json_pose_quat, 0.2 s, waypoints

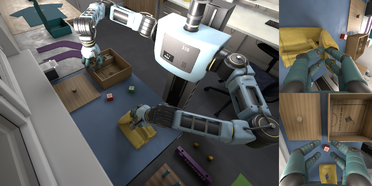R 407 -310 192, 0 0 -100, -99 11 0, 25, tips 18 -20 131, 19 21 131, -19 20 131, -19 -20 131. L 434 33 124, -7 -60 -79, -13 -78 61, 0, tips 19 5 132, 19 -10 131, -19 -9 131, -19 6 132. Base. Camera 690 259 716, -48 -41 -78, -69 73 4
{"right": {"position": [0.407, -0.310, 0.192], "rotation": [0.001, -0.666, 0.746, 0.000], "gripper": 0.025, "thumb": [0.018, -0.020, 0.131], "index": [0.019, 0.021, 0.131], "middle": [-0.019, 0.020, 0.131], "ring": [-0.019, -0.020, 0.131]}, "left": {"position": [0.434, 0.033, 0.124], "rotation": [0.321, 0.944, -0.074, -0.011], "gripper": 0.000, "thumb": [0.019, 0.005, 0.132], "index": [0.019, -0.010, 0.131], "middle": [-0.019, -0.009, 0.131], "ring": [-0.019, 0.006, 0.132]}, "base": [0.000, 0.000, 0.000]}

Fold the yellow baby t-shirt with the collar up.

{"right": {"gripper": 0.024, "thumb": [0.018, -0.021, 0.132], "middle": [-0.019, 0.021, 0.132]}, "left": {"position": [0.437, 0.048, 0.109], "rotation": [0.346, 0.935, -0.073, -0.012], "thumb": [0.019, -0.022, 0.114], "index": [0.019, 0.028, 0.104], "middle": [-0.019, 0.028, 0.104], "ring": [-0.019, -0.030, 0.104]}}
